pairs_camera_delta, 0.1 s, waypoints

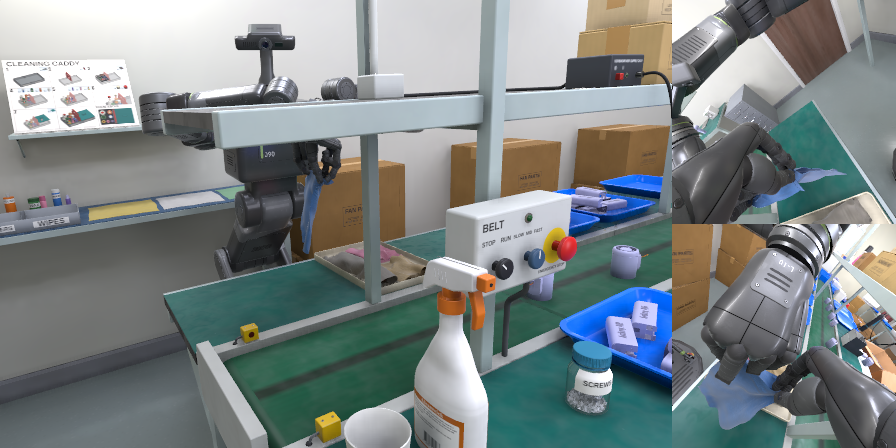R -32 -115 1130, 2 94 34, 88 -18 44, 0, tips 14 39 125, 24 51 126, 6 52 126, -10 43 56, -22 41 51. L -76 -141 1202, 6 98 20, 81 -16 57, 0, tips 14 -36 126, 23 -48 125, 7 -49 126, -10 -43 56, -22 -42 51. Base. Camera 461, -5 -96 -27

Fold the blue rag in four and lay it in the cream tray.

R: position x=+30 y=-7 z=+18 rotation rx=+0.5 ry=+1.6 rz=+1.0 thumb thumb_x=+3 thumb_y=+21 thumb_z=-8 index index_x=-3 index_y=-10 index_z=-4 middle middle_x=+0 middle_y=-9 middle_z=-4 ring ring_x=+0 ring_y=+0 ring_z=+0 little little_x=+1 little_y=-1 little_z=+0 | L: position x=+30 y=-7 z=+19 rotation rx=+0.4 ry=+2.1 rz=+0.8 thumb thumb_x=+3 thumb_y=-23 thumb_z=-8 index index_x=-3 index_y=+9 index_z=-4 middle middle_x=-2 middle_y=+9 middle_z=-5 ring ring_x=+0 ring_y=+0 ring_z=+0 little little_x=+1 little_y=+1 little_z=+1 | base forward=+0 left=+1 turn_left=+0.0
